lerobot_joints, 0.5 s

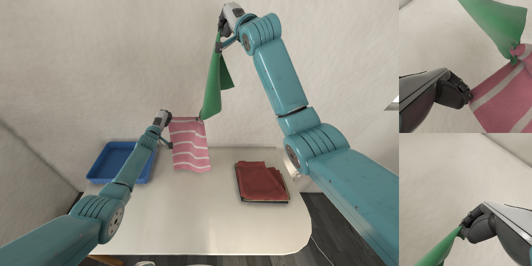R joints 70 4 -26 74 5 -46 22, 712 -78 823, 81 17 -56, 55 12 83, 0, tips 15 46 121, 22 55 126, 6 54 124. L joints 37 1 -11 51 -24 5 31, 713 156 454, 80 -14 -58, -57 10 -81, 0, tips 21 -48 121, 22 -58 127, 5 -44 120. Torso joints 647. Base. Head 0 42. Camera 96 0 911, 74 0 -67, 0 -100 0
{"right_j1.pos": 69.8, "right_j2.pos": 3.5, "right_j3.pos": -26.1, "right_j4.pos": 73.8, "right_j5.pos": 5.2, "right_j6.pos": -46.3, "right_j7.pos": 22.3, "right_grip.pos": 0, "right_thumb_x.pos": 14.7, "right_thumb_y.pos": 46.3, "right_thumb_z.pos": 121.4, "right_index_x.pos": 21.6, "right_index_y.pos": 54.8, "right_index_z.pos": 125.6, "right_middle_x.pos": 5.5, "right_middle_y.pos": 54.1, "right_middle_z.pos": 124.4, "left_j1.pos": 36.9, "left_j2.pos": 1.2, "left_j3.pos": -10.7, "left_j4.pos": 51.3, "left_j5.pos": -23.9, "left_j6.pos": 4.9, "left_j7.pos": 31.2, "left_grip.pos": 0, "left_thumb_x.pos": 21.2, "left_thumb_y.pos": -47.7, "left_thumb_z.pos": 121.4, "left_index_x.pos": 21.8, "left_index_y.pos": -57.6, "left_index_z.pos": 126.6, "left_middle_x.pos": 5.3, "left_middle_y.pos": -44.0, "left_middle_z.pos": 119.7, "t1.pos": 646.8, "forward.pos": 0.0, "left.pos": 0.0, "turn_left.pos": 0.0, "pan.pos": 0.0, "tilt.pos": 42.1}

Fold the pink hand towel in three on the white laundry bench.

{"right_j1.pos": 62.6, "right_j2.pos": 12.1, "right_j3.pos": -34.1, "right_j4.pos": 90.9, "right_j5.pos": 3.0, "right_j6.pos": -52.9, "right_j7.pos": 33.6, "right_grip.pos": 0, "right_thumb_x.pos": 20.5, "right_thumb_y.pos": 75.8, "right_thumb_z.pos": 103.7, "right_index_x.pos": 19.3, "right_index_y.pos": 29.9, "right_index_z.pos": 112.0, "right_middle_x.pos": 4.8, "right_middle_y.pos": 43.6, "right_middle_z.pos": 118.5, "left_j1.pos": 27.2, "left_j2.pos": 2.1, "left_j3.pos": -11.1, "left_j4.pos": 60.9, "left_j5.pos": -24.0, "left_j6.pos": 2.9, "left_j7.pos": 31.2, "left_grip.pos": 0, "left_thumb_x.pos": 20.8, "left_thumb_y.pos": -76.8, "left_thumb_z.pos": 103.3, "left_index_x.pos": 18.5, "left_index_y.pos": -27.8, "left_index_z.pos": 111.1, "left_middle_x.pos": 4.7, "left_middle_y.pos": -42.6, "left_middle_z.pos": 119.0, "t1.pos": 646.7, "forward.pos": -0.1, "left.pos": -0.1, "turn_left.pos": 0.0, "pan.pos": 0.0, "tilt.pos": 42.1}
